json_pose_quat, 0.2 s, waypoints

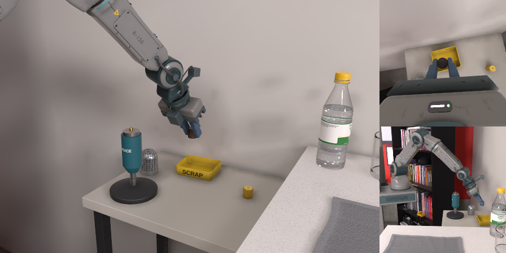R 525 -491 932, 50 -23 -83, -43 -90 -1, 24. Camera -397 -623 1260, 94 14 -32, 15 -99 1
{"arm": {"position": [0.525, -0.491, 0.932], "rotation": [0.060, 0.933, -0.212, 0.284], "gripper": 0.024}}

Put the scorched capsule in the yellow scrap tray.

{"arm": {"position": [0.540, -0.505, 0.893], "rotation": [0.056, 0.938, -0.191, 0.284], "gripper": 0.000}}
